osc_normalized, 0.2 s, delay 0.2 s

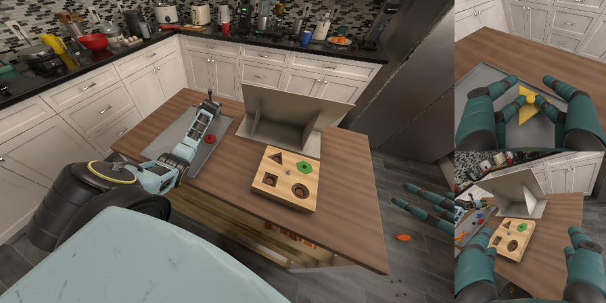R 464 -238 1113, 64 60 -47, 53 -80 -29, 112, tips 19 -66 131, 19 66 131, -19 66 131, -19 -66 131. L 661 530 921, 65 51 -56, 61 -79 0, 37, tips 19 27 131, 19 -27 131, -19 -13 132, -19 14 132. Base. Head 35 51. Camera 116 44 1433, 51 36 -78, 57 -82 0

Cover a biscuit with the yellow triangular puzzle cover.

[-0.002, 0.000, 0.001, 0.000, 0.000, 0.000, -1.00, 0.000, 0.000, 0.000, 0.000, 0.000, 0.000, 0.000, 0.000, 0.000, 0.000, 0.000, 0.000, -0.162, -0.229, 0.044, -0.005, -0.005, -0.200, 0.34, 0.000, 0.000, 0.000, 0.000, 0.000, 0.000, 0.000, 0.000, 0.000, 0.000, 0.000, 0.000, 0.000, 0.000, 0.000, 0.000, 0.000]
